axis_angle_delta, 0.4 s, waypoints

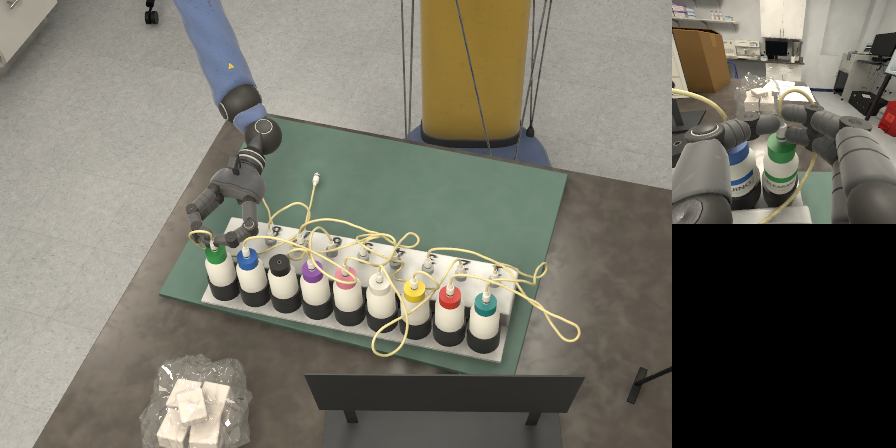R 1050 -504 181, 96 -26 -13, -27 -96 -1, 2, tips 0 -16 159, 15 6 161, -15 12 160. Base. Camera 2120 -38 1548, -63 -13 -77, -10 99 -8

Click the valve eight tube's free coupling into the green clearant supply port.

position: -0.1 -0.1 -1.3; rotation: 0.05 1.00 0.01 0.8; gripper: 0.0; thumb: 0.0 0.6 -0.3; index: 0.0 -0.5 -0.2; middle: 0.0 -0.5 -0.2
